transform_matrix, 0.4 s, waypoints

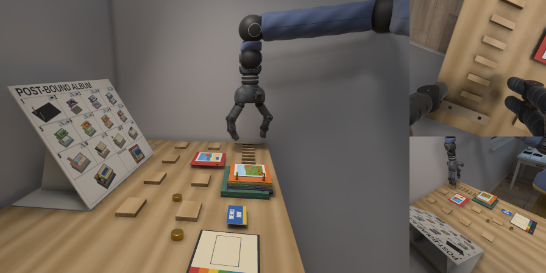R 681 -587 67, -1 1 -100, 78 63 0, 83, tips 0 -54 176, 15 52 178, -15 52 178. Base. Camera 347 365 295, 46 -85 -23, -88 -48 -1
matrix: -0.629 0.777 -0.013 0.681 0.777 0.630 0.010 -0.587 0.016 -0.003 -1.000 0.067; gripper: 0.083; thumb: 0.000 -0.054 0.176; index: 0.015 0.052 0.178; middle: -0.015 0.052 0.178
base: 0.000 0.000 0.000

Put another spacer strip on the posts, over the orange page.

matrix: -0.342 0.940 -0.010 0.704 0.940 0.342 0.002 -0.649 0.005 -0.009 -1.000 0.063; gripper: 0.084; thumb: 0.000 -0.054 0.177; index: 0.015 0.053 0.178; middle: -0.015 0.053 0.178
